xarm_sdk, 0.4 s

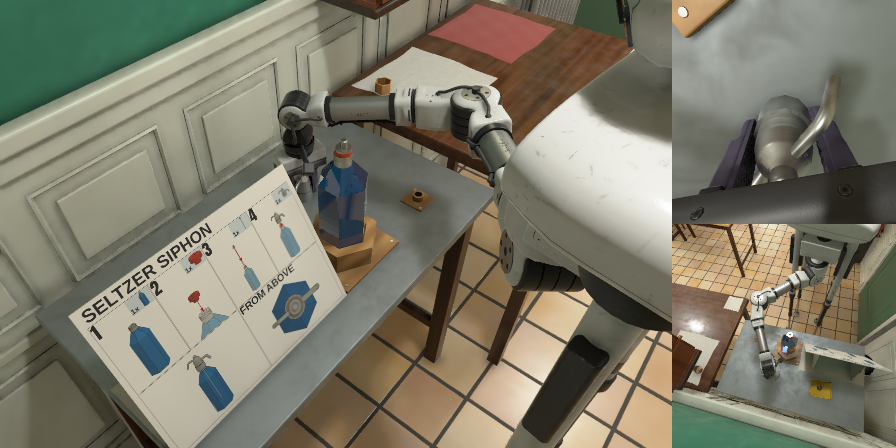R 828 -36 779, 0 -1 -100, 21 98 -1, 45. Base. Camera 72 531 1632, 52 -46 -72, -67 -74 -1
arm.set_servo_cartesian([828.2, -35.7, 779.5, -179.6, -0.1, 167.8])
arm.set_gripper_position(349)
base.move(0.0, 0.0, 0.0)

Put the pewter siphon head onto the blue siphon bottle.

arm.set_servo_cartesian([826.4, -35.6, 813.9, -179.4, 0.3, 167.4])
arm.set_gripper_position(272)
base.move(0.0, -0.2, 0.0)
